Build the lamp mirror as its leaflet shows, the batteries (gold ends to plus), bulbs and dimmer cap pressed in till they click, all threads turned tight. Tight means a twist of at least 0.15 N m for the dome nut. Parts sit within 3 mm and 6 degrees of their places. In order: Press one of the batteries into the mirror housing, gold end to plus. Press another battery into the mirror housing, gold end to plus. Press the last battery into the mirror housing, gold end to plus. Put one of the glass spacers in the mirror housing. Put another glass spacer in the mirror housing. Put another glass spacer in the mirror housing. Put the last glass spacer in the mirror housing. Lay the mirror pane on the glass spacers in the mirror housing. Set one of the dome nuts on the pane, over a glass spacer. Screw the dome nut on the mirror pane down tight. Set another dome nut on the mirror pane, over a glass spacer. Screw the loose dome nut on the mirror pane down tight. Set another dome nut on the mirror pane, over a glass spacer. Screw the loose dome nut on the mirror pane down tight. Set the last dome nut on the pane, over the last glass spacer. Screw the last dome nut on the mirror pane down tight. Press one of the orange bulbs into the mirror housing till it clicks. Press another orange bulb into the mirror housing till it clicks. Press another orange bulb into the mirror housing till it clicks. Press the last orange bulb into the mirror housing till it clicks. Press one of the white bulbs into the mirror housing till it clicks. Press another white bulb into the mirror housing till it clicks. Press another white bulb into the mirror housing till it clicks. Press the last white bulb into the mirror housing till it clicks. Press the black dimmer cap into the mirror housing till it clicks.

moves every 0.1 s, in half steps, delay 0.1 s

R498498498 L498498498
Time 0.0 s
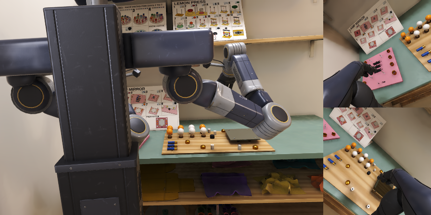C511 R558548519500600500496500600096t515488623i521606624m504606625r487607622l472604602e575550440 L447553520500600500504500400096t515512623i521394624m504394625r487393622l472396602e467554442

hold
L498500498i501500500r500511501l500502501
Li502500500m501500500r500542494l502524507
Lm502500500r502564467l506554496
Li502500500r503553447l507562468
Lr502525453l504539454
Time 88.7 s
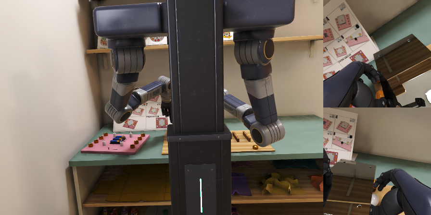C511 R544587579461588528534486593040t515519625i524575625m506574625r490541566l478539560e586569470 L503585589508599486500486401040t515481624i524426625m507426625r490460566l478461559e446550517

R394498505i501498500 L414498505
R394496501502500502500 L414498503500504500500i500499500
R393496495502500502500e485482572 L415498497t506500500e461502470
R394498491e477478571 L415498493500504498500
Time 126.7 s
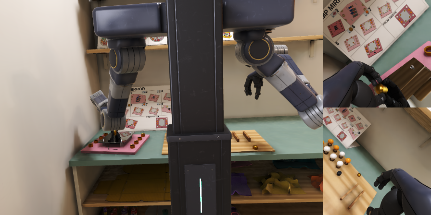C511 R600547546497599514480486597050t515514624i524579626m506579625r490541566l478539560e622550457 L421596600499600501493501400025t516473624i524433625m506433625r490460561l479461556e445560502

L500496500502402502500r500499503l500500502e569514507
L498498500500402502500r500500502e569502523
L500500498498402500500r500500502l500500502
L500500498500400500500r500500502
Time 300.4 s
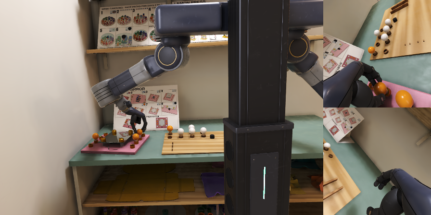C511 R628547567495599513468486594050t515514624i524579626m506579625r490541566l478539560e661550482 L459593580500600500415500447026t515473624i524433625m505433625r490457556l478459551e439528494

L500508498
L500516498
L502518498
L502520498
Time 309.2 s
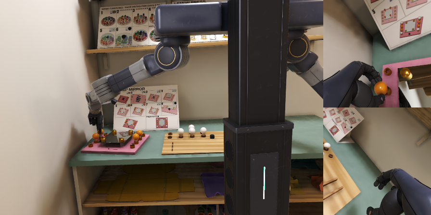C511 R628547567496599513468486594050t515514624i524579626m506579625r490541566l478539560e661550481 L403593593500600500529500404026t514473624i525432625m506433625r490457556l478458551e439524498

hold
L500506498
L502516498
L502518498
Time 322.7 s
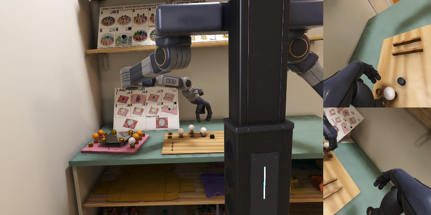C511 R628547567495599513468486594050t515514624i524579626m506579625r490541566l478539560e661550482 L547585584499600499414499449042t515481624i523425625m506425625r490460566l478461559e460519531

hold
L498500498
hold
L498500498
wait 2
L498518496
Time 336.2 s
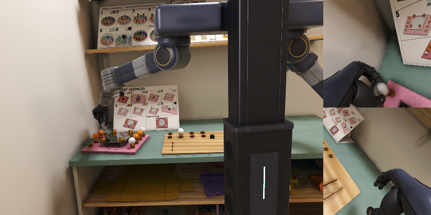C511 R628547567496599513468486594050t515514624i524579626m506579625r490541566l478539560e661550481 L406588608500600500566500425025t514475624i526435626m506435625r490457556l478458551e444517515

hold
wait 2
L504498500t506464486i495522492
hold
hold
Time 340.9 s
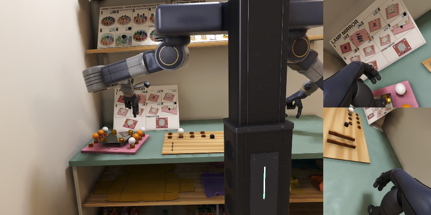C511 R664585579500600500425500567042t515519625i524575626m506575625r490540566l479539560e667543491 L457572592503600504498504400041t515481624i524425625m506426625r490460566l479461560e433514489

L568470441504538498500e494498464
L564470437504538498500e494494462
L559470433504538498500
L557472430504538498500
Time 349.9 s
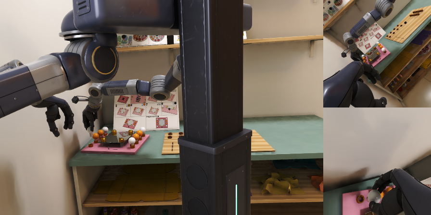C511 R397583565501600500439501579026t515527624i523567625m505568625r490542556l478542551e491531529 L409550452504599513470514405041t515481624i524425625m506426625r490460566l479461560e409514346

R504512504
hold
hold
hold
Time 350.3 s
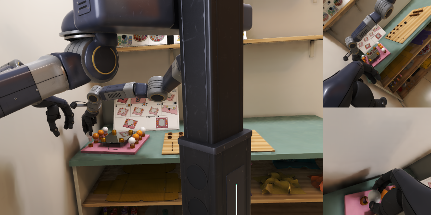C511 R396588565500600500441500580026t515527624i523567625m505568625r490542556l478542551e490532527 L410550452504599513470514405041t515481624i524425625m506426625r490460566l479461560e409514346

hold
hold
R504498502
hold
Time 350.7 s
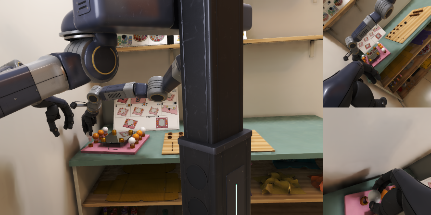C511 R396588565500600500441500580026t515527624i523567625m505568625r490542556l478542551e490532527 L410550452504599513470514405041t515481624i524425625m506426625r490460566l479461560e409514346

hold
hold
R502510498
R502522496
R504522496
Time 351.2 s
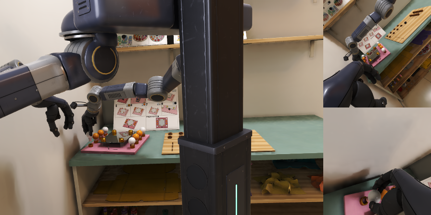C511 R396590565500600500441500580026t515527624i523567625m505568625r490542556l478542551e489532526 L410550452504599513470514405041t515481624i524425625m506426625r490460566l479461560e409514346

R504516500
R504512500
R504508500
R504506500
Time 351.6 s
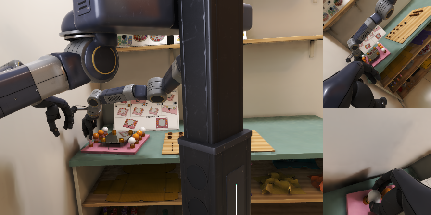C511 R396593564500600500441500580026t515527624i523567625m505568625r490542556l478542551e489533526 L410550452504599513470514405041t515481624i524425625m506426625r490460566l479461560e409514346

R502500500
hold
hold
Rt503534486
hold
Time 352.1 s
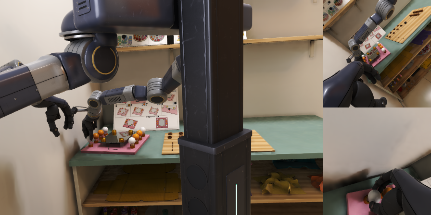C511 R396594564500600500441500580026t515527624i523567625m505568625r490542556l478542551e489533525 L410550452504599513470514405041t515481624i524425625m506426625r490460566l479461560e409514346

R502504500
R502512500
R504518500
R504518500
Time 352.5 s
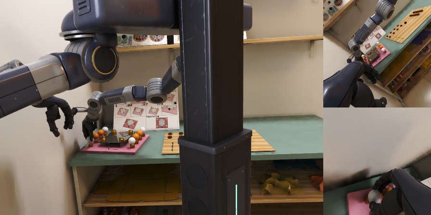C511 R396595564500600500441500580026t514526624i523566625m505568625r490542556l478542551e488534525 L410550452504599513470514405041t515481624i524425625m506426625r490460566l479461560e409514346

R504526500
R504532502
R506534501t505536486i498482494m500485494
R506534501500500498500
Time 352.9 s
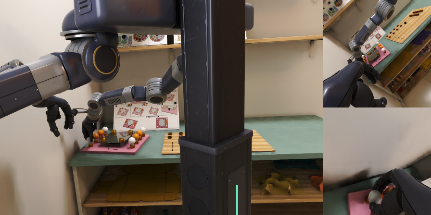C511 R395596564499600500440499580026t513525624i523565625m505567624r490542556l478542551e487533524 L410550452504599514470514406041t515481624i524425625m506426625r490460566l479461560e409514346

hold
hold
R506518501t503519495i499491498m500492498
R504504502t500501500i500499500m500499500
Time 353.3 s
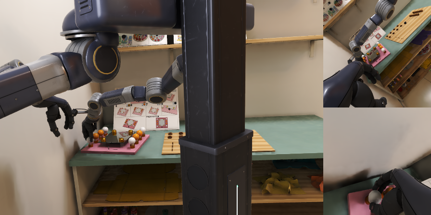C511 R396596564499600501440499580026t513525624i523565625m505567624r490542556l478542551e487533524 L410550452504599514470514406041t515481624i524425625m506426625r490460566l479461560e409514346

R502502502t500498500i500501500m500501500
R502498500t500498500i500503500m500503500
R504494498t500498500i500505500m500504500
R508486497t500501500i500502500m500501500e507494509
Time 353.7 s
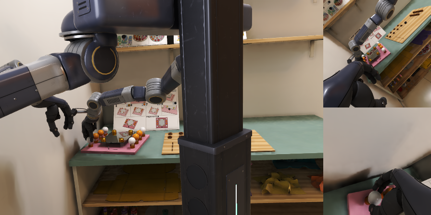C511 R395595565500600500440500580032t513521624i523567625m505569624r490542556l478542551e488533524 L409550453504599513470514405041t515481624i524425625m506426625r490460566l479461560e409514346

R522466500500496502500m500498500
R540448502500492500500t501501500m501499500r500500503l500499503
R571458507500488500500t502501500i500501500r500499504
R595476506500482500500m501501501r500497504l501498506
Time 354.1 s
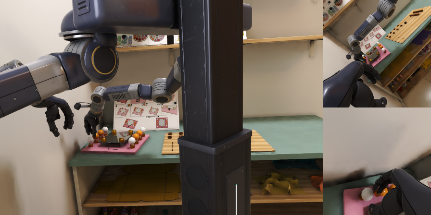C511 R401587565500600501437499578032t513522624i523569625m505569624r490542557l478541552e494534529 L410550452504599513470514405041t515481624i524425625m506426625r490460566l479461560e409514346

R609492507498478500500t501501500m500501501r500498505l500499504e613538520
R611498506498478500500m500501501r500500504l500500503
R611500506498478498500i501500500r500500504l500500502
R609502505500478498500
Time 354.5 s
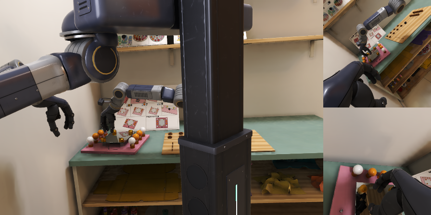C511 R424586567499600501426499567032t515523624i523570625m506570625r490540563l478540557e519543533 L410550452504599513470514405041t515481624i524425625m506426625r490460566l479461560e409514346

R609502505500476498500r500500502e598522480
R609500507498476498500l501500501e594514476
R609500509498478500500r500500501e587512471
R609502507500478500500e583510467
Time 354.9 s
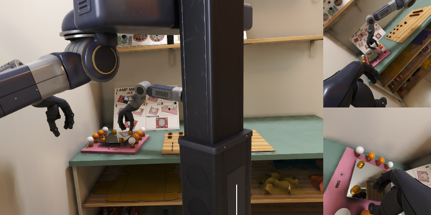C511 R451586569499600501415499552032t515523624i524570625m506570625r490540565l479540559e545549527 L410550452504599513470514405041t515481624i524425625m506426625r490460566l479461560e409514346

R609502507500478498500l500499501
R609500507498478498500
R609500507498478498500
R609502507498478500500
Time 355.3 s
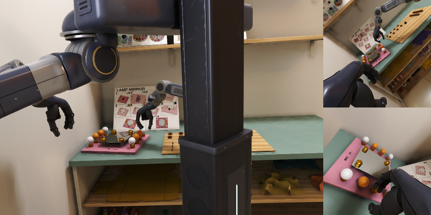C511 R472586570500600501408499539032t515523624i524570625m506570625r490540566l479539559e558550520 L410550452504599513470514405041t515481624i524425625m506426625r490460566l479461560e409514346

R609502507498478500500
R609500507500478498500e549486471
R609500507500478498500e546482475
R609500507498478500500e540484478
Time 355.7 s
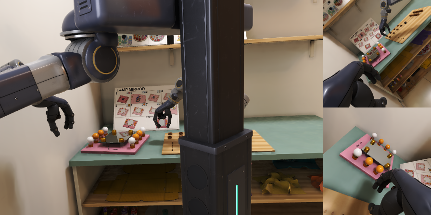C511 R495586572500600501403500523032t515523624i524570625m506570625r490540566l479539560e570549512 L410550453504599513470514405041t515481624i524425625m506426625r490460566l479461560e409514346

R607500507498478500500e534484482
R607500507500478498500e531480487
R607500507500478498500e527478491
R609498507500478500500e526476497
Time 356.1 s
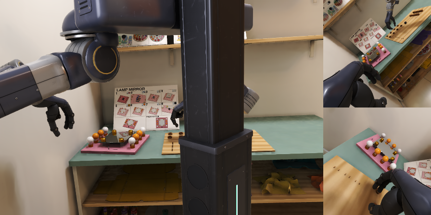C511 R522586574500600500400500505032t515523624i524570625m506570625r490540566l479539560e579545507 L410550453504599513470514405041t515481624i524425625m506426625r490460566l479461560e409514346

R607500505500478500500e524472501
R607500507500478500500e521470508
R607504507500478498500e518470514
R601512506500480498500e514470517
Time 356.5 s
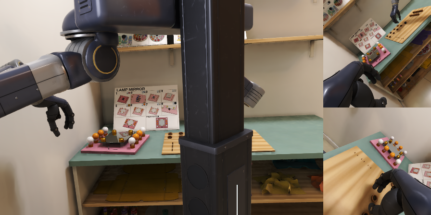C511 R543586575499600500400499490032t515523624i524570625m506570625r490540566l479539560e583540507 L410550453504599513470514405041t515481624i524425625m506426625r490460566l479461560e409513346

R575524502500486498500
R546534501500492500500
R522524500
hold
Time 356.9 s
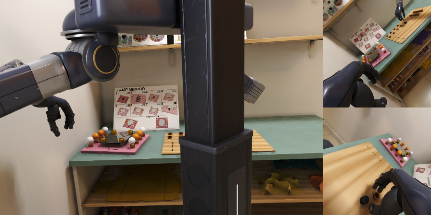C511 R557592576499600500402499481032t515523624i524570625m506570625r490540566l479539560e584536510 L410550453504599513470514405041t515481624i524425625m506426625r490460566l479461560e409514346

R500500498500500498500
hold
R500502498
R500516496
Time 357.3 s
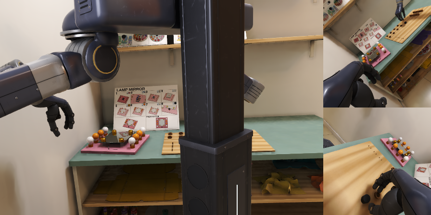C511 R557592576500600500402500481032t515523624i524570625m506570625r490540566l479539560e584536510 L410550453504599513470514405041t515481624i524425625m506426625r490460566l479461560e409514346

R499534494
R501544494
R502544496t500504500i500497500m500495500
R500534498t500505500i500496500
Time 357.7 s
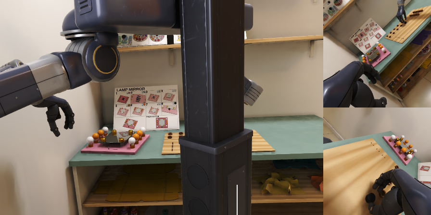C511 R557600575500600500402500481032t515523624i524570625m506570625r490540566l479539560e582539510 L410550453504599513470514405041t515481624i524425625m506426625r490460566l479461560e409514346

R500520498t500505500m500495500
R500510498t500505500i500496500m500494500
Rt500504500i500496500m500495500
Rt500504500i500496500m500494500
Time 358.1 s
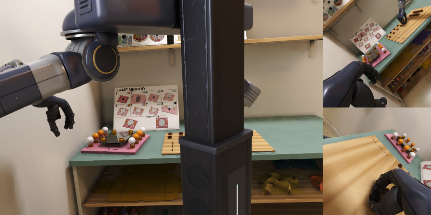C511 R557605575500600500402500481020t515529625i524564625m506563626r490540566l479539560e580540510 L410550453504599513470514405041t515481624i524425625m506426625r490460566l479461560e409513346

Rt500499500i500496500m500499499
R502498498i500496500
Ri500495500
R502496498t501508498i499499499m500496499
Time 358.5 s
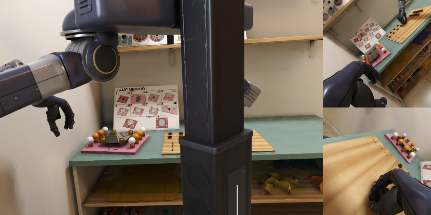C511 R557605575500600500402500481019t515527625i524561625m506562625r490540566l479539560e580540510 L410550453504599513470514405041t515481624i524425625m506426625r490460566l479461560e409514346

R500492498t502517496i499497499m500492498r500500498l500501498
R500482498t502522493i498494497m500490496r500500497l501500497
R500468498t501516496i499493498m500492497l501501497e514488497
R498448496r500500497l501501497
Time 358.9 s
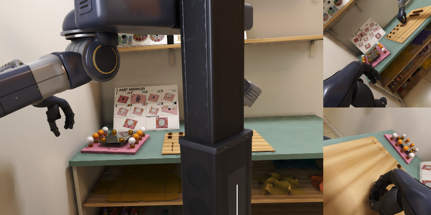C511 R557602575500600500402500481015t516531624i524562625m506561625r490540564l479539557e581540510 L410550453504599513470514405041t515481624i524425625m506426625r490460566l479461560e409514346

R487434495500502500500r500500497
R461432492l500500498
R432440485500502500500r500500497l500500498
R412462481500504500500e497510492
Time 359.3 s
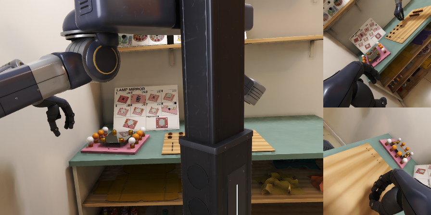C511 R551588574500600500402500482015t515531624i524561625m506561625r490540561l479540555e584538508 L410550453504599513470514405041t515481624i524425625m506426625r490460566l479461560e409514346

R401484480t501517495m500490496r500501497l500501498
R399494480500504500500t500514495m500491496l500501498
R399498480
R399500480500504502500t500514496m499491496r500501498l500501498e477518510
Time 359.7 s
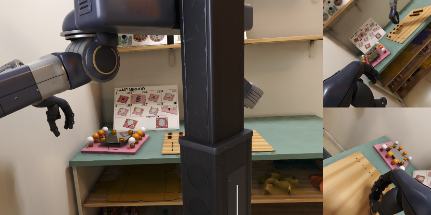C511 R530585570501600500401501485015t515531624i524561625m507561625r490541558l478541552e582541507 L410550453504599513470514405041t515481624i524425625m506426625r490460566l479461560e409514346

R399500480e477514514
R399498480500502502500t501516495r499501499e472514519
R399498480500504502500t501515496r499502499e468512521
R399500480e466510526
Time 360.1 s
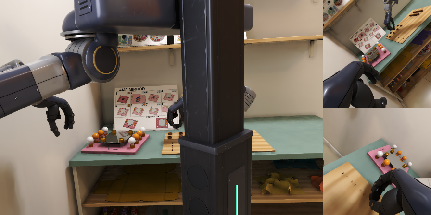C511 R507585566500600500401500487015t515531624i524561625m506560625r490542556l478542551e576545511 L410550453504599513470514405041t515481624i524425625m506426625r490460566l479461560e409514346

R399500478500504500500t500516495e463508530
R399498478t500515496e459506532
R399498480502504502500e455504535
R399498480t501518494i498492497m500490495e451502535
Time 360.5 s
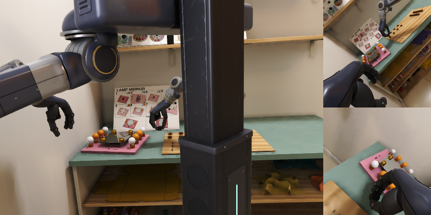C511 R481585561501600500400501490015t515531624i524561625m506560625r490543556l478542550e565546519 L410550453504599513470514405041t515481624i524425625m506426625r490460566l479461560e409514346

R399498480500504502500t501520493i498491497m500489495e446498538
R400498482t501521493e442496538
R400500482502504500500e438494539
R401500480502504500500m499488495e433490535
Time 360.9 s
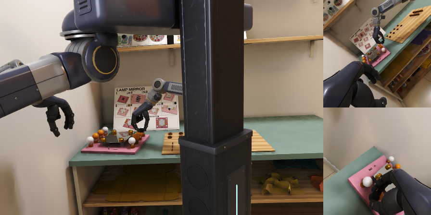C511 R462585558500600499400500492015t515531624i524561625m507560625r490543556l478542550e556546526 L410550453504599513470514405041t515481624i524425625m506426625r490460566l479461560e409514346

R401498480500504502500e429488532
R402498482e425486528
R402502482502504502500e420486524
R404514482e419488516
